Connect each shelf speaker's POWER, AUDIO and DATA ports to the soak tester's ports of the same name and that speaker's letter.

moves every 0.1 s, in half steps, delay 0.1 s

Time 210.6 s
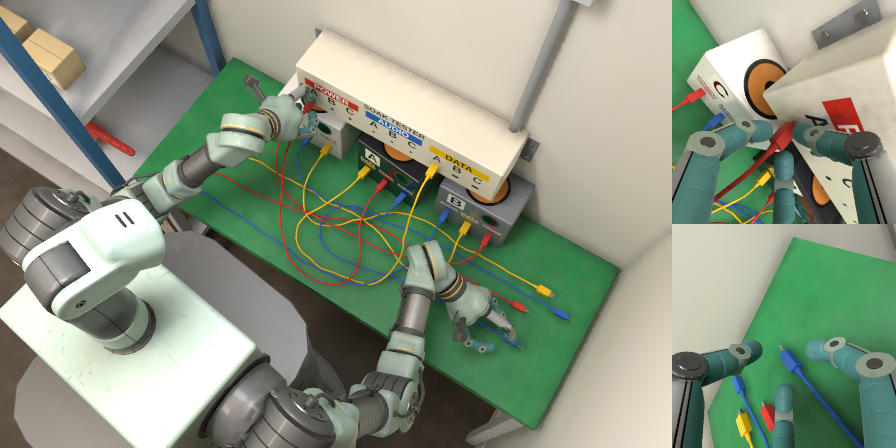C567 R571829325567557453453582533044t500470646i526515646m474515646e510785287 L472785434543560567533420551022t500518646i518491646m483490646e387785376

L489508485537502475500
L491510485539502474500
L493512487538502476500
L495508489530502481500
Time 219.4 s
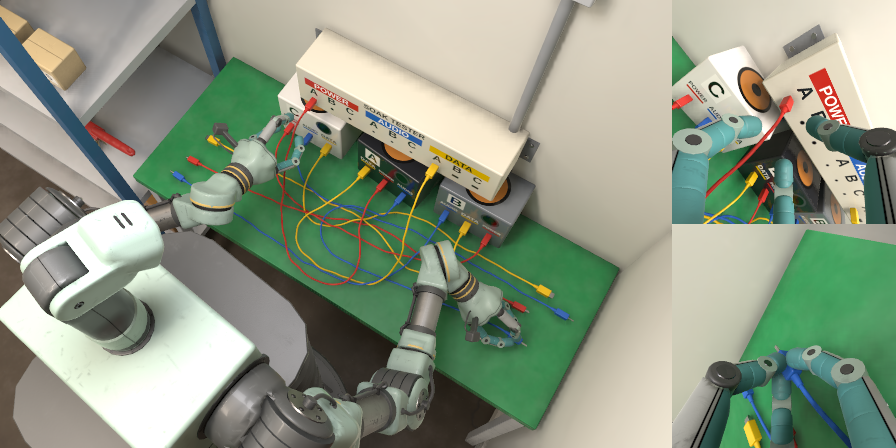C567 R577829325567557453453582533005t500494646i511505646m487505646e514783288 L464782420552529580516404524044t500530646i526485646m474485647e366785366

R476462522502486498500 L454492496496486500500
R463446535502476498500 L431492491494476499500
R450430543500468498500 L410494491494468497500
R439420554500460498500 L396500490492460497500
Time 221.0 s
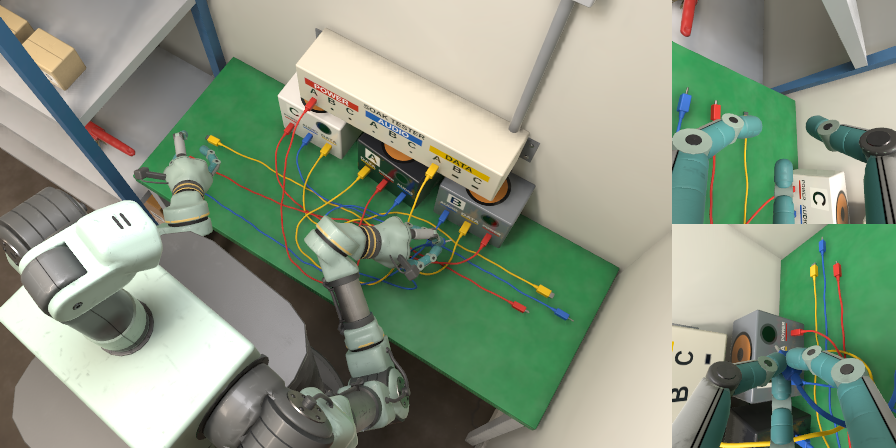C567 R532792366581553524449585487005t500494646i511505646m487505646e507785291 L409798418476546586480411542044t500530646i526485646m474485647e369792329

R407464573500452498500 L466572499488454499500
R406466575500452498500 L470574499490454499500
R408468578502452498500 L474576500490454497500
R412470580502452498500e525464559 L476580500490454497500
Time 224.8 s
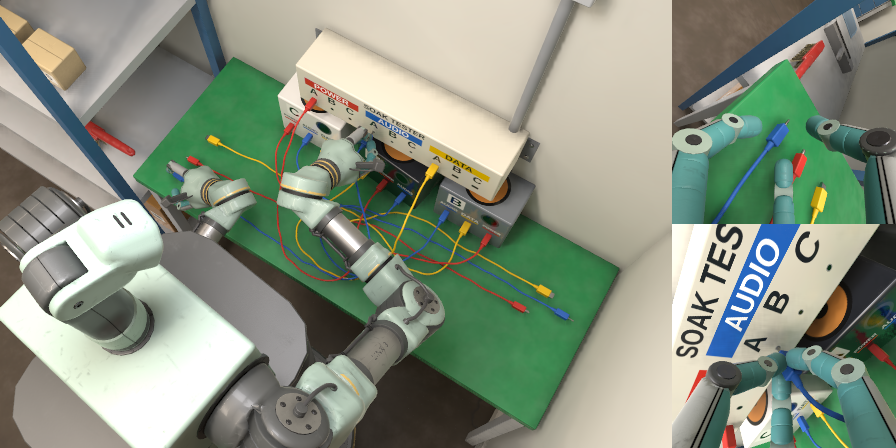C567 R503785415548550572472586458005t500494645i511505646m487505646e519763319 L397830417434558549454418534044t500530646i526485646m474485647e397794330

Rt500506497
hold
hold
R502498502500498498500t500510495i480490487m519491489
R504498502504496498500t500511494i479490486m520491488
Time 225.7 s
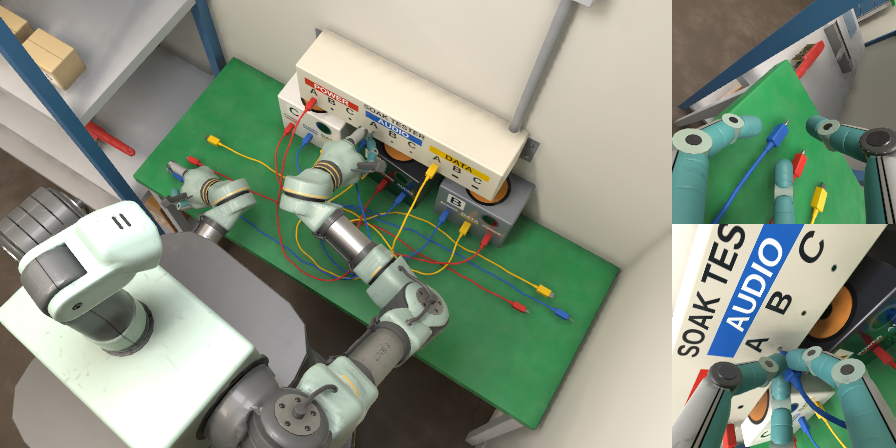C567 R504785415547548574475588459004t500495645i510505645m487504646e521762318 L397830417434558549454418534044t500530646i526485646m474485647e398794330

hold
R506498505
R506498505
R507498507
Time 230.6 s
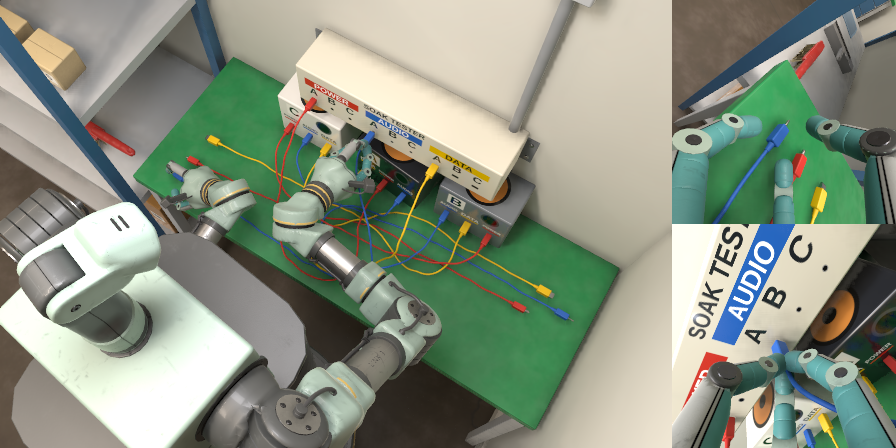C567 R502786412553529580485596476000t500495645i507504646m491506648e519767314 L397830417434558549454418534044t500530646i526485646m474485647e398794330

R513494513
R513492513
R513490515
hold
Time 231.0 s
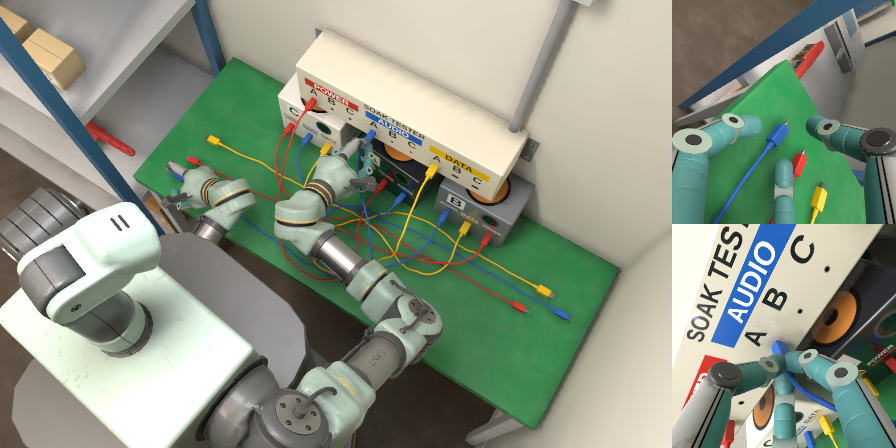C567 R503786413553529580484596475000t500496645i507504646m491507648e519767315 L397830417434558549454418534044t500530646i526485646m474485647e398794330

hold
R513490515
hold
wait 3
R506492503502500498500t500517488i474484478m530481475 L495508512t500495500i496503500m504503500
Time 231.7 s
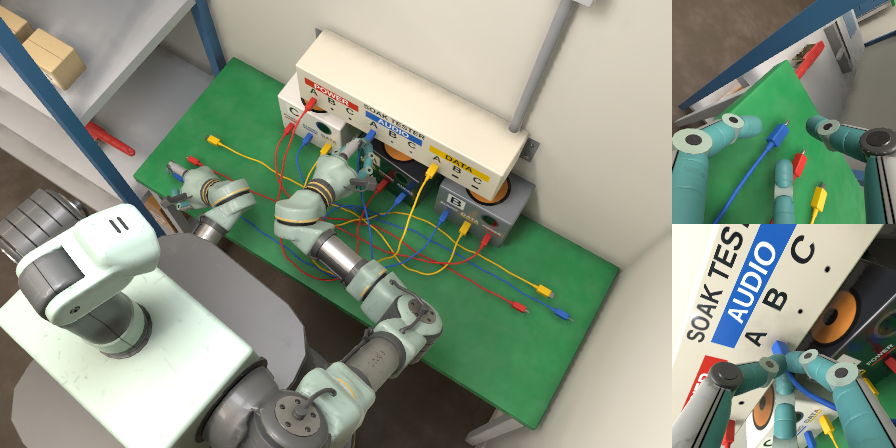C567 R503786413553530580484596475000t500496645i507505646m491507648e519767315 L397830417434558549454418534044t500530646i526485646m474485647e398794330

R499494494500500500500t500501496i491494491m513491488 L492518523
R495494489t500481501i512506499m491503497 L489524529t500495500i496503500m504503500
R493494487t500477502i519511501m483509499 L490526525502498500500t500495500i496502500m505503500
R486490479t500476503i521513502m481510500 L489522513t500495500i496502500m505503500
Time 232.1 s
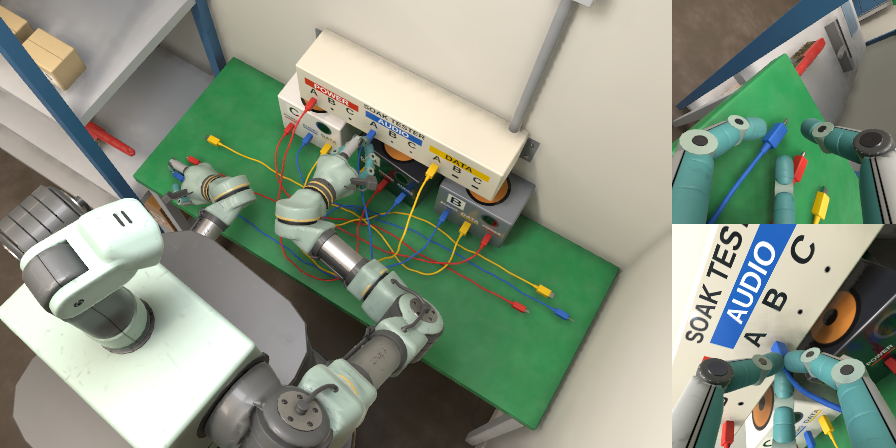C567 R503786413553530580484595475011t500486645i511506644m488507645e519767314 L397833421434558549454418534034t500525646i522488647m478488647e397794333

R483490470t500488501i512507502m488507501 L491518505t500495500i496502500m505503500
R477488464t500496500m496502500 L496514502500500500500t500495500i496502500m505503500
R476488460 L498510502t500495500i496502500m505503500
R474486459i499500500 L498508502t500495500i496501500m505502500
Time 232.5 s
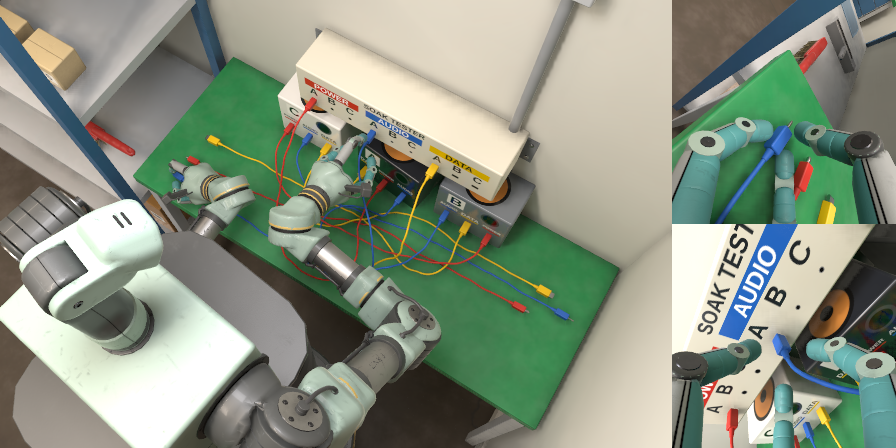C567 R500784408553530580484596475046t500469647i527515647m473515646e518769312 L395836422434557548454418533021t500518646i518491646m484492647e396795335

R476486462 L498506502t500495500i496500500m505502500
R477486468 Lt500495500i495500501m505501500
R481490472 Lt500495500m505501500
R488492483 Lt500495500i500497500m501498500
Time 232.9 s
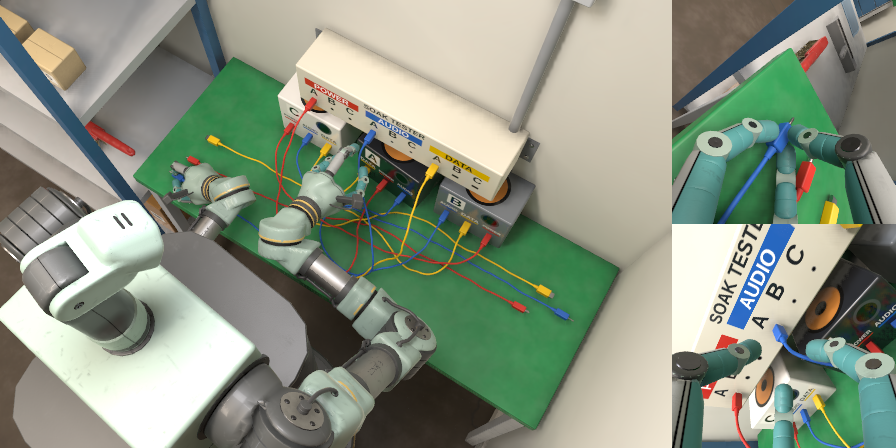C567 R495782401553530580484595475045t500469646i526515647m473515646e516773308 L395837423434557548454418534010t500511647i515495647m488496647e396795336

Lt500495500i500496500
L498502500t500497500
Lt500498498i493500498m507502497
Lt500495496i489503496m511505495
Lt500494496i487504495m512506494
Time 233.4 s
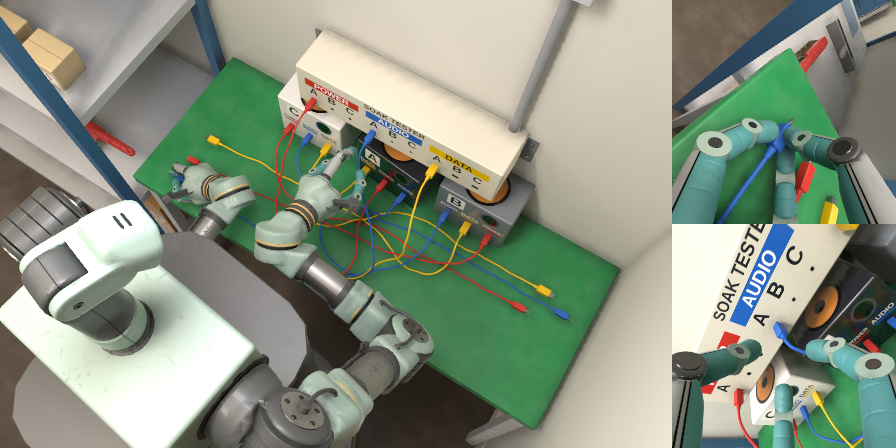C567 R495782400553530580484596475045t500469646i526515647m473515646e515774308 L395837423434557548454418533008t500508647i515495646m489495647e396795336

L498500498m512504495
L498496498i489502496
L498490498
L498484498i489503495
L498474498m512504494
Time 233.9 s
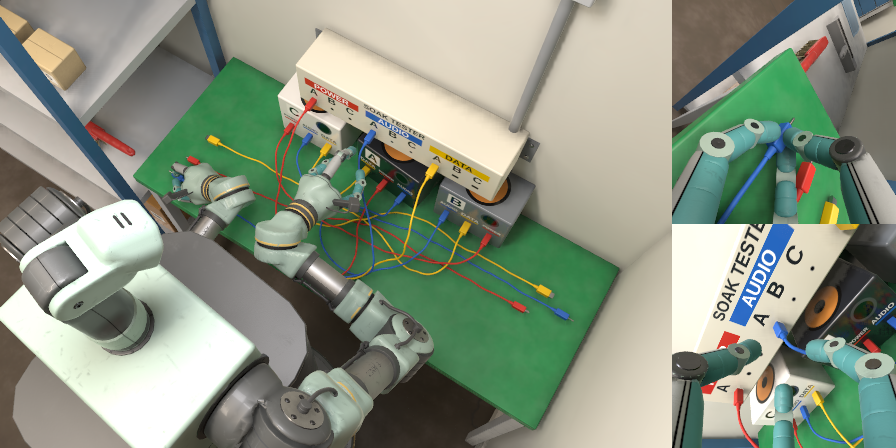C567 R495782401553530580484595475045t500469646i526515647m473515646e515774308 L395837423434557548454418534006t500507645i514495646m489496647e396795336

L500466498i488504494
L500462498t500496498
L500464498i488503495
L500474498
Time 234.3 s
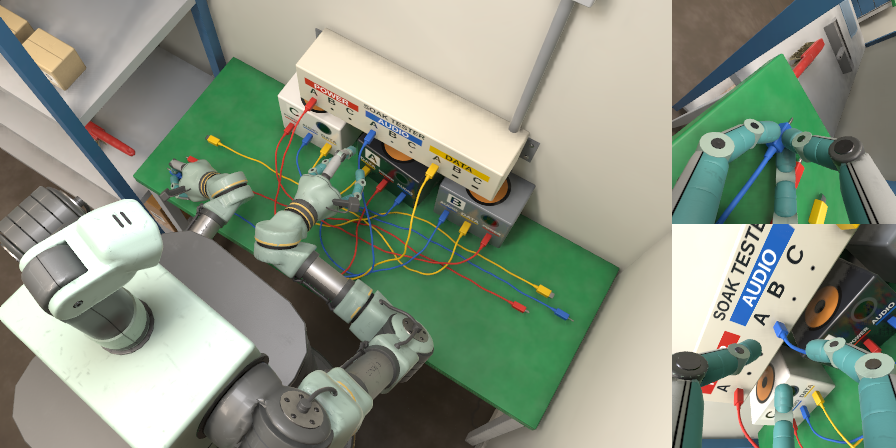C567 R495782401553530580484596475045t500469646i526515647m473515646e515774308 L395832423434557548454418534006t500507645i514495646m490496647e397795335

hold
hold
hold
Li488503494
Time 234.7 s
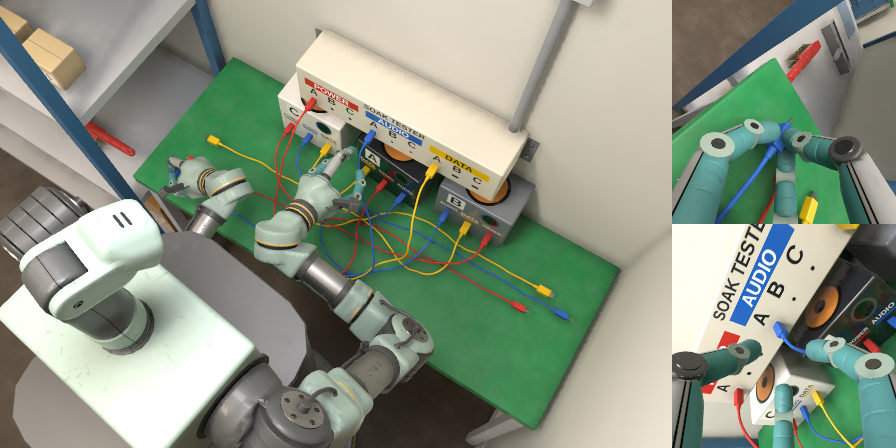C567 R495782401553530580484595475045t500469646i526515647m473515646e515774308 L395830423434557548454418534006t500507645i514495647m490496647e397795334

hold
hold
Lt500497498
hold
R503496494500502500500 L500494498500502500500t500495497i485505492m516505491
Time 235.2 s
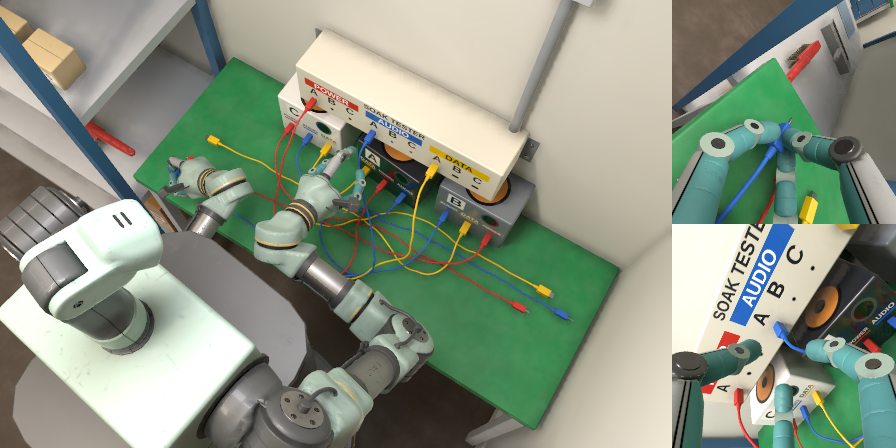C567 R495782401553530580484595475045t500469646i526515647m473515646e515774308 L395830423434557548454418534006t500507645i514495646m489496647e397794334

R507494485500508500500 L504482496500508500500t500494497i484505491m517506490
R519492472500514502500 L511468495502516500500
R532492457500522504500 L517450492502526500500i484505492
R548494444499530508500e483526468 L523438490502534500500
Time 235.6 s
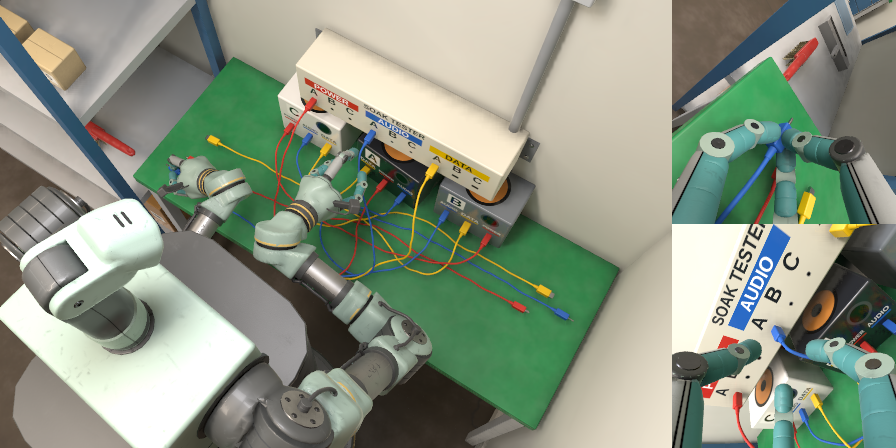C567 R497781398556530577482595475045t500469646i526515647m473515646e514776305 L396827423437557552456418536005t500506645i513496646m490496647e394795332

R562500436497538508500e480530462 L531424489502542500500
R575506431497544510500e478530458 L537418487502546502500m517505491
R583514430497546510500 L546414486504548502500
R587520430499546510500 L549412487504548500500
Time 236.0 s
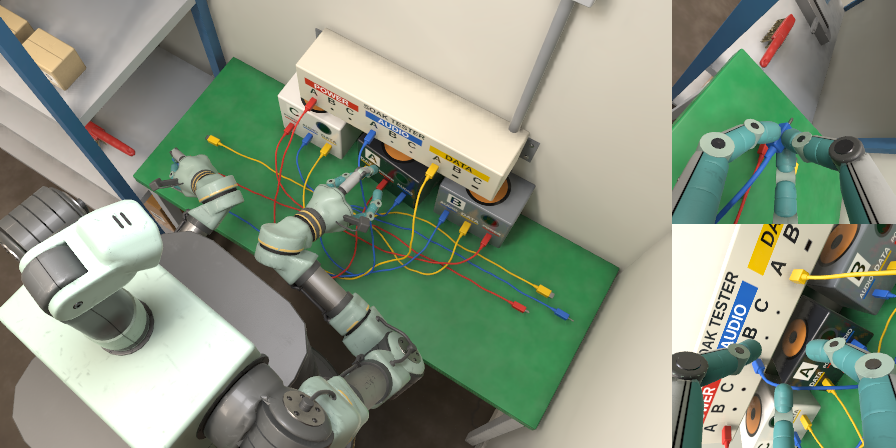C567 R508782387570534563473594479045t500469646i526515647m473515646e510781298 L402815422450556566466417545005t500506645i513496646m490496647e386794330

R589526432499546510500 L556414485504548500500
R593528433497546510500 L564414484502548500500
R595532435497546510500 L572416481502550500500i484504492
R596534437497546510500 L580418480504550500500t500495498
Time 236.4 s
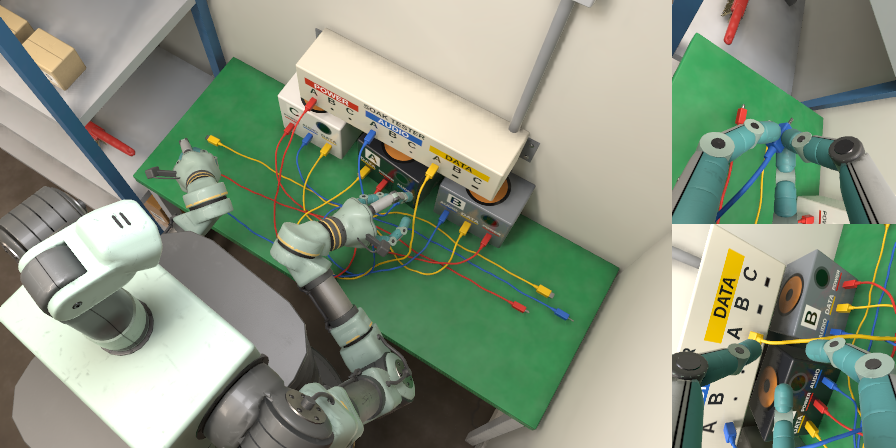C567 R523787376581540542462592487045t500469646i526515647m473515646e507785292 L412801420471555578479417551005t500506645i513496646m490496647e381794331

R596538439499546510500 L590420478504548500500e509502537
R596542439497546510500 L599424477504548500500m517505490e528504541
R594548439497546510500 L607428476502546500500e548504541
R594554441497546510500m501500500 L613434475502542500500i483504491
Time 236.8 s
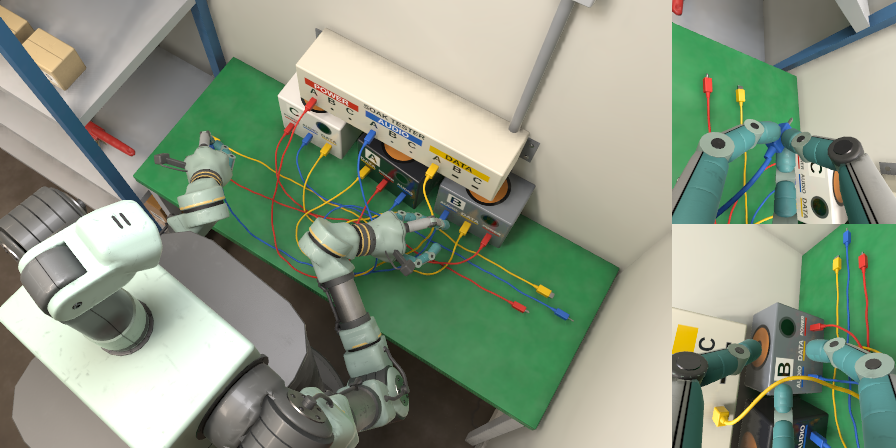C567 R538793366587544522455589495045t500469646i526515647m473515646e506786289 L426789417491554584492416553005t500506645i513496646m490496647e382794335

R592558444499546510500e506496505 L619440473502538500500
R590564446499546510500e511492511 L623448472502536500500
R589570448497546510500 L625454472502534500500
R587576450497546510500 L627460472502532500500
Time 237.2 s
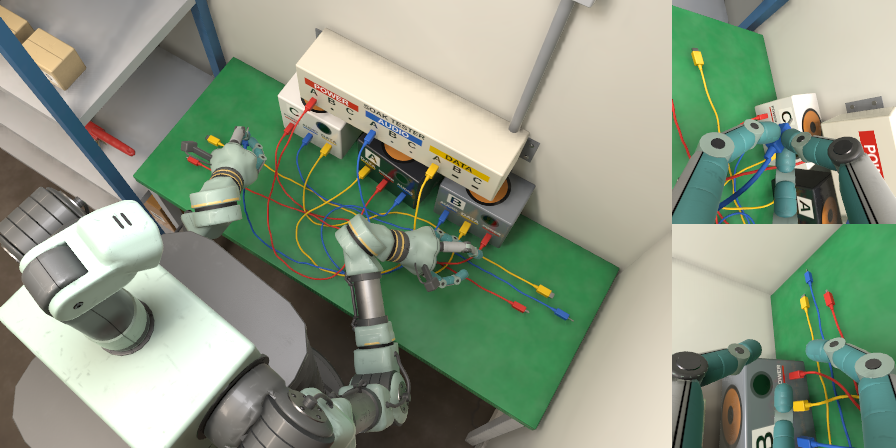C567 R555805355586550495450586508045t500469646i526515647m474515646e507786289 L449778412512553584507415553005t500506645i513495646m490496647e397794341

R583582452497546510500 L627464472502530500500e574486545
R577584455499542510500 L627468470502530500500e572482547
R568580462499538508500 L625470470502530500500e566480548
R555570469499532508500 L626476468502532498500e566478542
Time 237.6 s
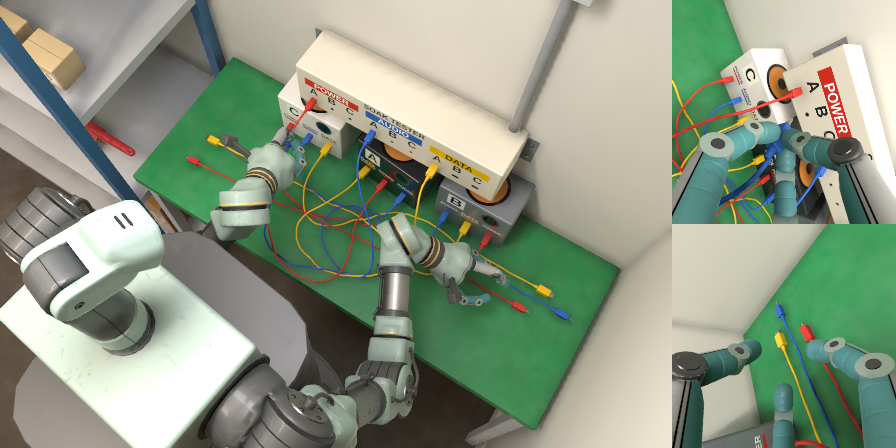C567 R569819347579555473449584520045t500469646i526515647m474515646e510782295 L471773408527552581516415550005t500506645i513495646m490496647e410792347

R542556476499524506500 L628484466502532498500e561478538
R530540483500518504500 L624502464502530500500e549480535
L612530462500528500500
R505506494 L597556469500524500500
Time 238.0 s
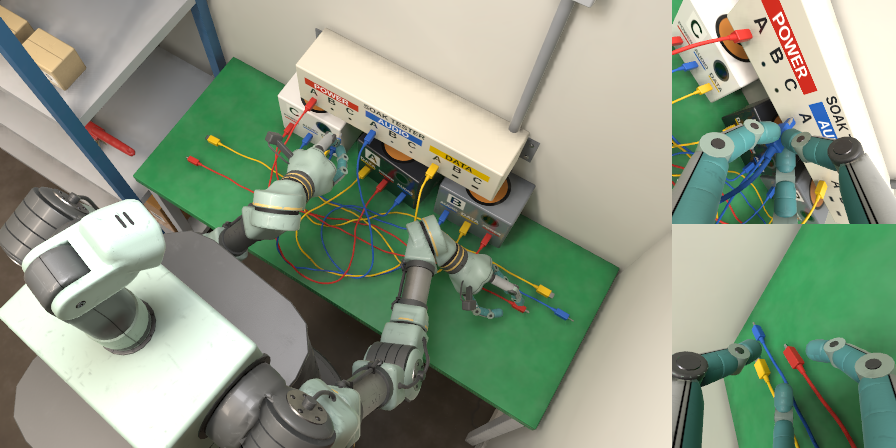C567 R576828343573557462450582526045t500469646i526515647m474515646e513779299 L491771403539551576524414546005t500506645i513495646m490496647e418789351

L579570489500518498500
L565566512500512498500t500496498m518505490
L547548529
L533530529
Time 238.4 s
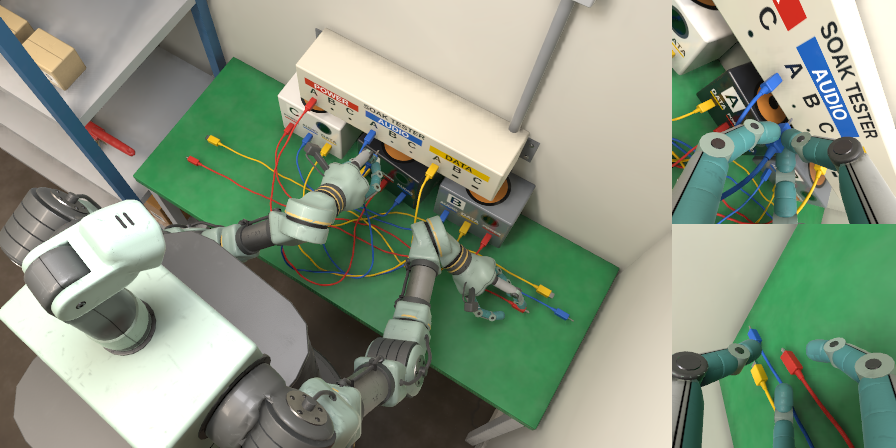C567 R577829342572557461450582528045t500469646i526515647m474515646e513779300 L508782401548551572529414542005t500506645i513495646m490496647e419787359

L516514520500502500500
hold
L500498502i482504491
hold
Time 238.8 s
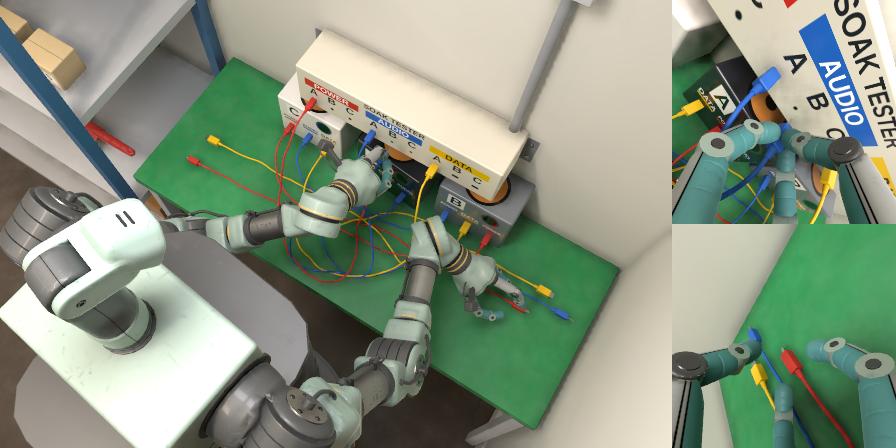C567 R577829342572557461450582527045t500469646i526515647m474515646e513779300 L511785404548551571529414542005t500506645i513495646m490496647e419786362

hold
hold
hold
Lt500497499
R498496502
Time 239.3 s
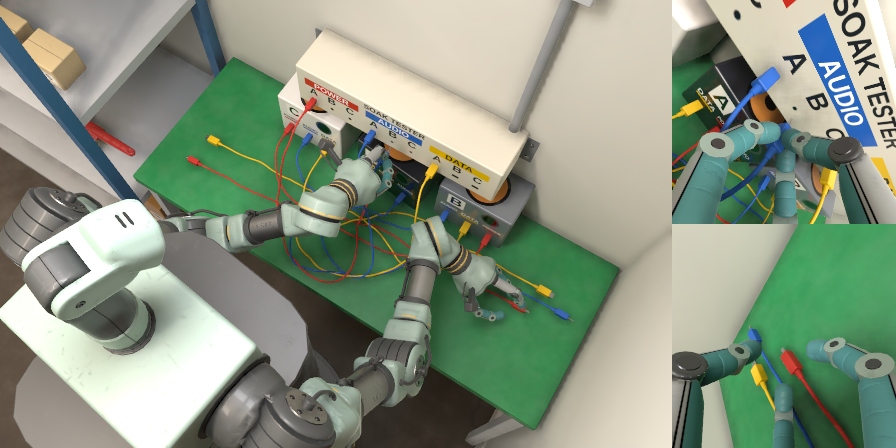C567 R577829342572557461450582527045t500469646i526515647m474515646e513779300 L511785404549551571529414542005t500506645i513495646m490496647e419786362

hold
hold
hold
L497496508500502498500t500497498m519504490
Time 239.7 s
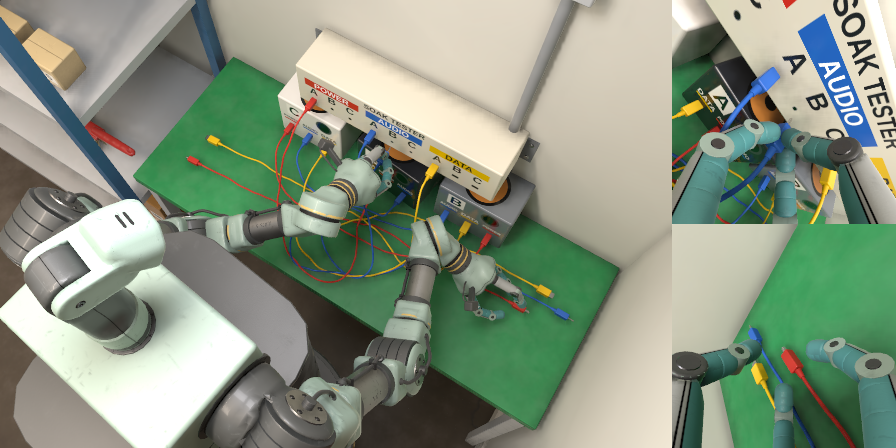C567 R577829343572557461450582527045t500469646i526515647m474515646e513778301 L511785404548551571529414542005t500506646i513495646m490496647e419786362

L497496514
L496496516
L499498512
L501498508
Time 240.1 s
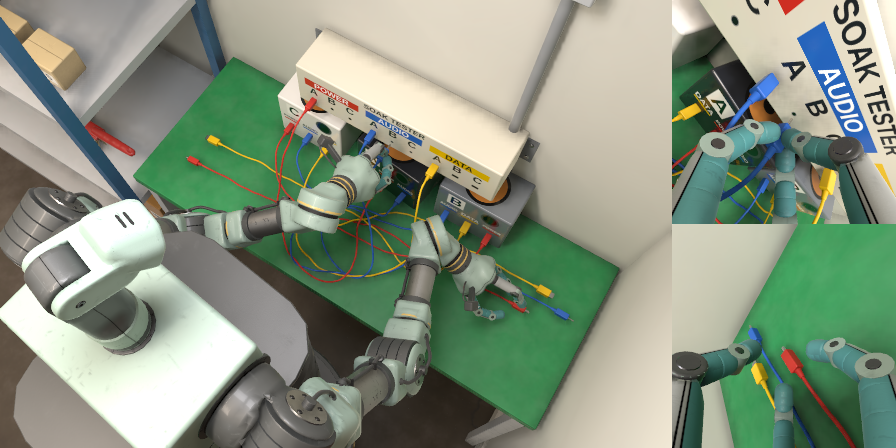C567 R577829343572557461450582527045t500469646i526515647m474515646e513778301 L511785406549551571529414542005t500506645i513495646m490496647e418785364

L503496506
L503496506
L503496508m519505489
hold
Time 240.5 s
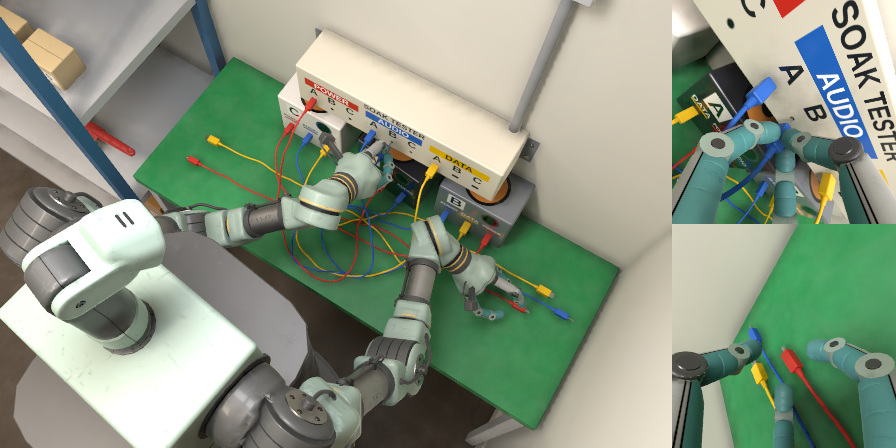C567 R577829343572557461450582527045t500469646i526515647m474515646e513779301 L512785408550551571529414542005t500506645i513495646m490496647e419785365

hold
hold
L498498500t500495498i478506488m522506487
L502498504t500489494i472509482m528510480
L503496508t500488493i471510480m529511478
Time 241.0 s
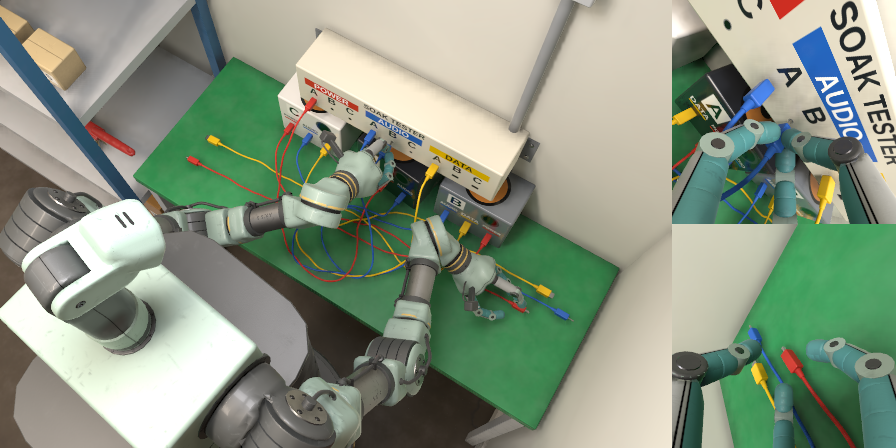C567 R577829343572557461450582527045t500469646i526515647m474515646e513779301 L512785408550551571529414542004t500506645i513495646m490496647e419785365

L505496513
L507496513t500490494m529511479
L507498513i471509481
L505498511
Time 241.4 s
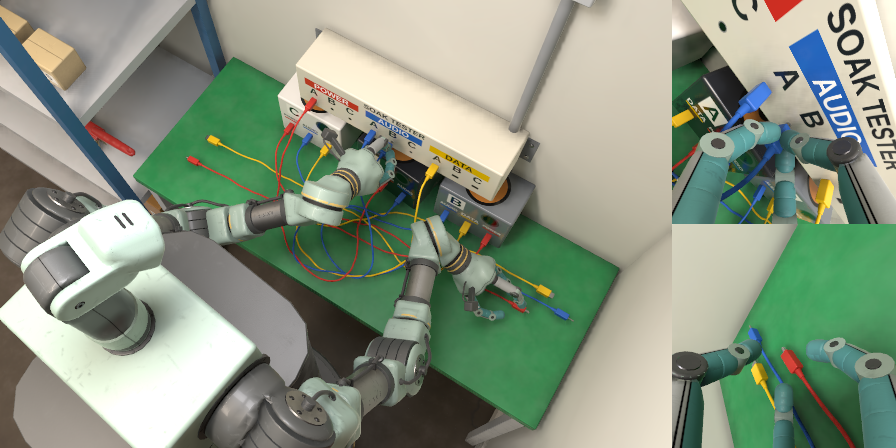C567 R577829343572557461450582527045t500469646i526515647m474515646e513778301 L513785409550551571529414542003t500504644i513495646m491496646e420784366

L505498511500498500500t500491495m529510479
R498498500 L505498513
R498498500 L505498513
L505500513500500500500
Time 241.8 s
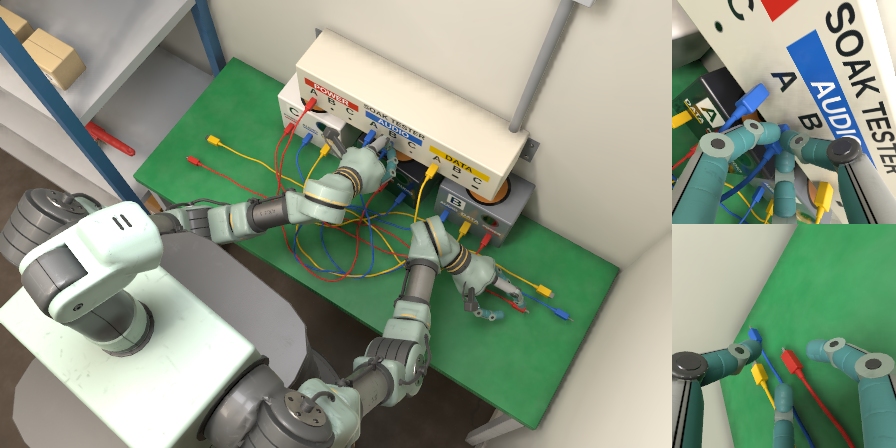C567 R577829342572557461450582527045t500469646i526515647m474515646e513778301 L514785410549551571529414542003t500504644i513495646m491495646e421783367

hold
hold
hold
R510508505t500505500i495497500m504498500 L498498502t500496498i484505492m516506491
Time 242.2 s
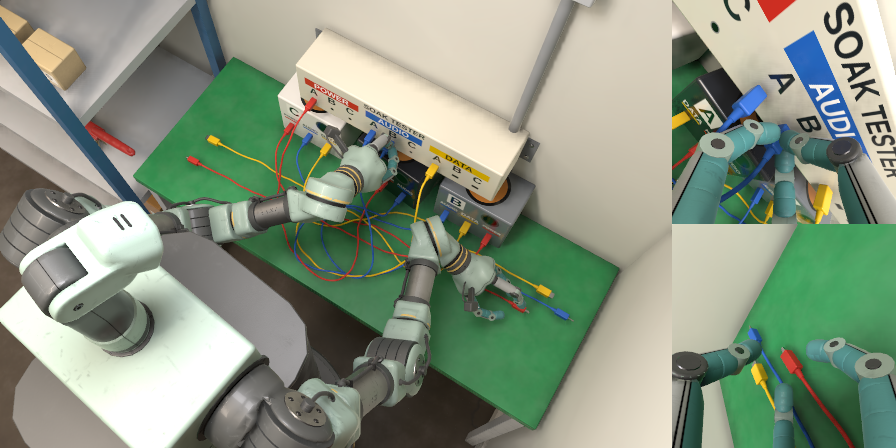C567 R577829342572557461450582527045t500469646i526515647m474515646e513778301 L514785411549551570529414542003t500504644i513495646m491495646e421783367

R521518508 L496496498500500500500t500501500i499500500m501500500
R527526509500502502500t500505500i495497500m504498500 L494496495t500501500i501499500m499499500
R524526504t500505500i495497500m504498500 L493496493t500502500i502499500m498499500
R516522500t500505500i495497500m504498500 L487494485t500504499i502499499m498498499
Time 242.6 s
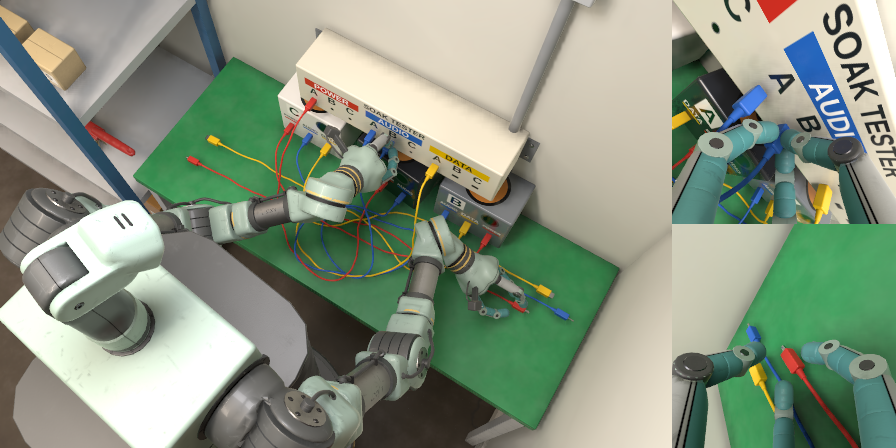C567 R581833344572557460450582527034t500475646i521512647m478513646e515775305 L514785410549551570529414542007t500506645i515494647m488494647e421783366

R511516495t500505500i495497499m504498500 L482490476t500511501i506495500m494496500
R505512494t500505500i495497499m504498500 L475486465t500520501i513491500m486491499
R503508494t500505500i495497500m504498500 L472486461t500519502i511492501m487492500
R503508494t500505500m504498500 L472486461i507494500m492494500
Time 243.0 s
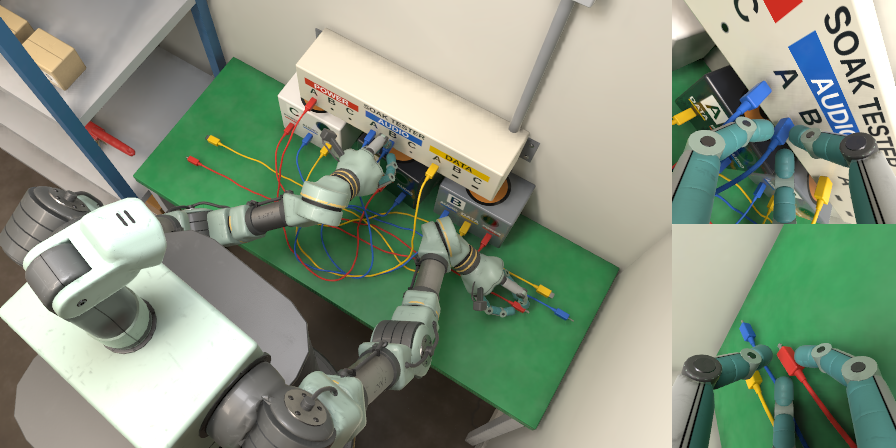C567 R582836344571558460450582528024t500481646i516510646m481510646e516774307 L512784408549551570529414542024t500517645i520490646m482490646e420785364

R503506492t500505500i496497500m505499500 L473486463i504496501
Rt500505500i495497500m505499500 L479488466i500499500m499499500
Rt500505500i495498500m505499500 L483488472t500501500
Rt500505500i499500500m501502500 L490492481
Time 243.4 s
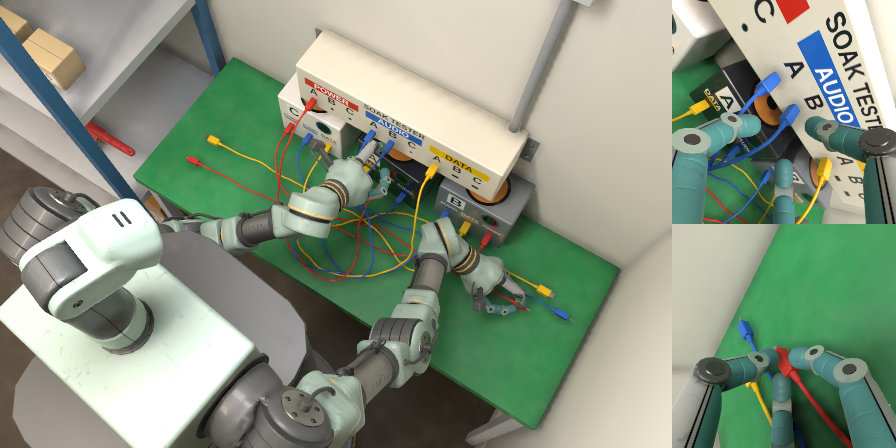C567 R582837345572558461450582528012t500488647i511506647m484506647e516773308 L507782401549551570529414542045t500529646i527484647m474485646e418787359

R501502490t500505500 L493494489
Rt500505500
Rt500503500
Rt500503498i494497497m506500498
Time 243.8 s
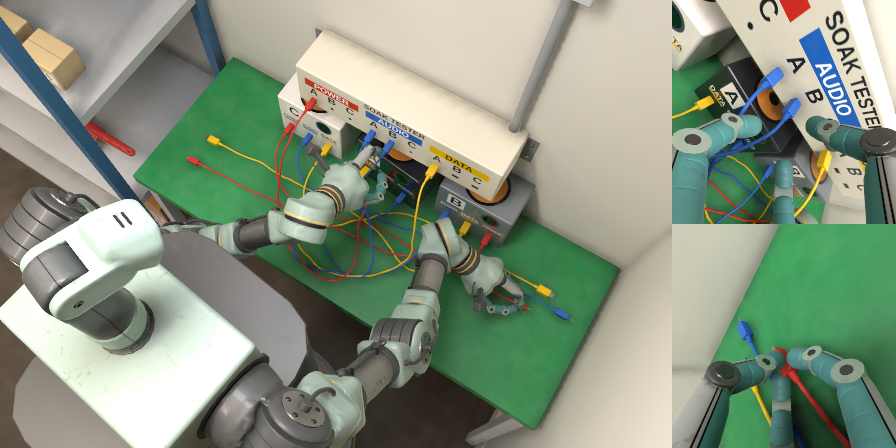C567 R582837344572558461450582528009t500492647i511505647m484506646e516773308 L506781399549551570529414542045t500530646i527485647m474485646e417788358

Rt500506496i489495495m511497496
R501500492t500508496i488494494m512496495
R501496492
R499492492
R499484492
R499474492t500506496
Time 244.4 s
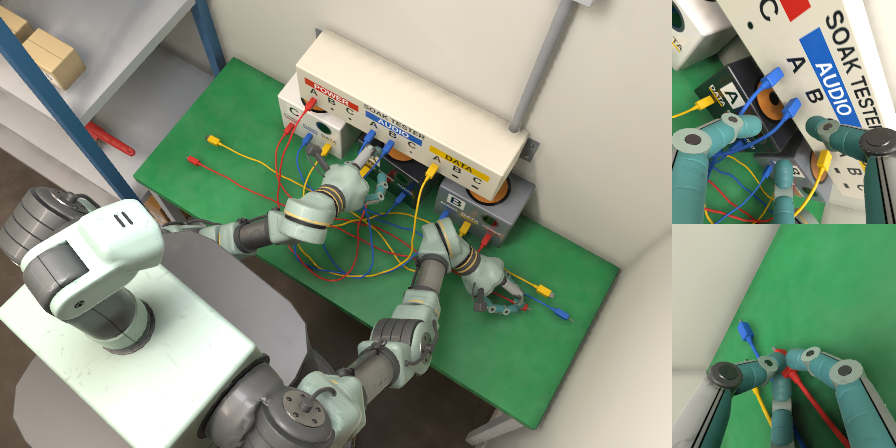C567 R583836344571558460449582528006t500494646i510505647m485506646e516774307 L506781399549551570529414542045t500530646i527485647m474485646e417788358

R498464496
R498462498
R498464500
R498474498
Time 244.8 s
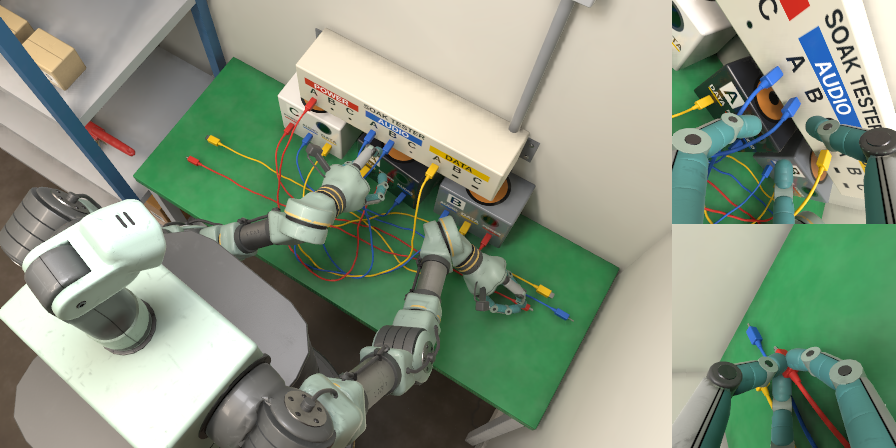C567 R583832343571558460449582528005t500495645i510505647m485506646e516775304 L506781399549551570529414542045t500530646i527485647m474485646e417788358

hold
R498492498
hold
hold
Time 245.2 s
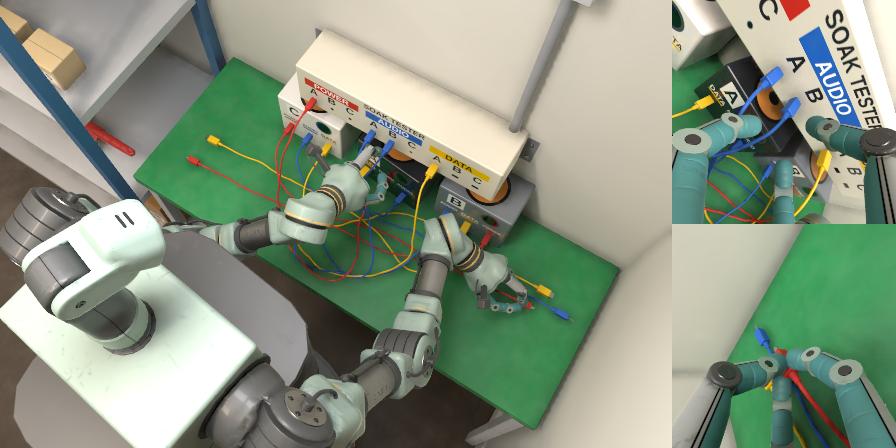C567 R583830343571558460449582528005t500495645i510505647m485506646e516775304 L506781399549551570529414542045t500530646i527485647m474485646e417788358

R487482507500496498500t500508496i486492492m514494493 L482494504500498500500
R477468514500490498500i485492491m515494493 L461492508500494500500
R460450524500480498500 L434492516498488500500
R447434531500474498500 L412494520498484500500
R432422542500468498500 L391494526498480500500
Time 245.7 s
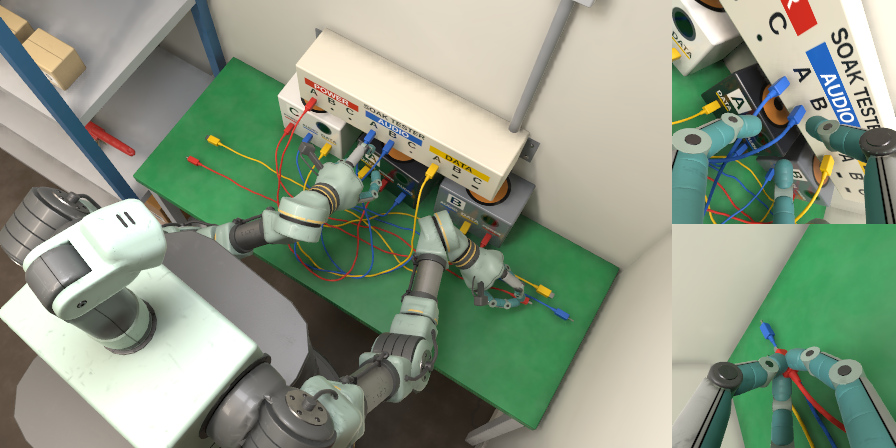C567 R579825346574557465448582524004t500495645i510504647m486506646e514778300 L499780401546552572527414544045t500530646i527485647m474485646e413789356

R423414549500464498500 L377498530500478500500
R414412554500462498500e479516484 L368500534500476500500
R412414556500460496500 L366502533500476500500
R408418556500460496500 L368504534498474500500
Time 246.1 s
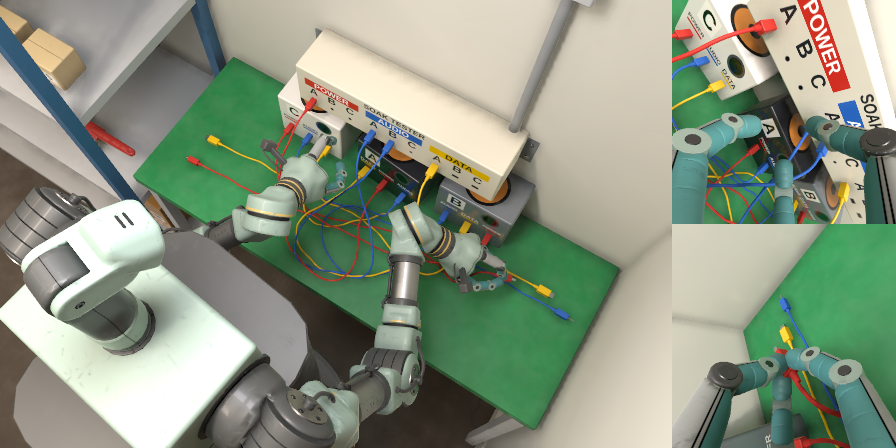C567 R567811355580557482445582513004t500495645i510504647m486506646e510782296 L479780406537552577522415548045t500530646i527485647m474485646e400792353

R408420558500460498500 L368504534498474500500
R406424557500460498500 L368506534498474502500
R406426559500460498500 L368508534500474502500
R404430559500460496500 L370512532500472500500
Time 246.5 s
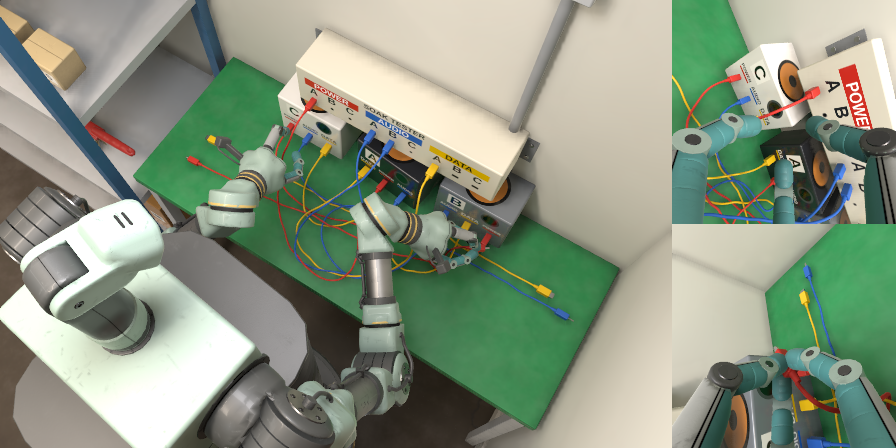C567 R554799364583556499444583502004t500495645i510504647m486506646e507783297 L459781411527553580515415551045t500530646i527485647m474485646e390793351

R402432561500460496500 L370516532500470500500
R400436561502460498500 L372524532498466500500
R400438561502460498500 L375532530498464500500
R400440561500462498500e482486540 L379544529498460502500
